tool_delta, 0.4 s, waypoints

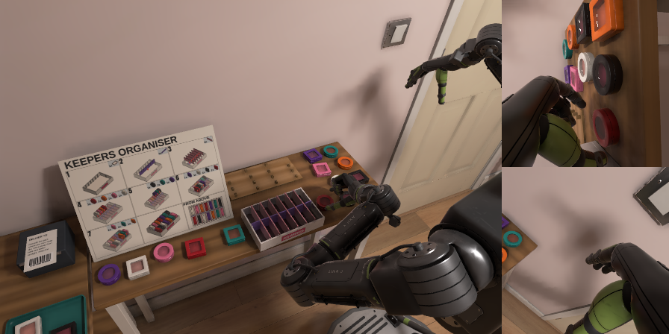R 541 544 910, 0 100 0, -54 0 84, 96, tips 15 -12 123, 21 106 124, 4 106 125, -13 107 122, -28 104 102. L 252 800 699, -67 71 23, -33 -1 -94, 45, tips 15 -6 125, 15 -87 125, 7 -44 74, -10 -40 66, -21 -39 60. Base. Camera 1621, 0 69 73, 100 1 0

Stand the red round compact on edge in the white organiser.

R500500500500500500500 L518500518499500499501t500500500i500500500m500500500r500500500l500500500 B500500500
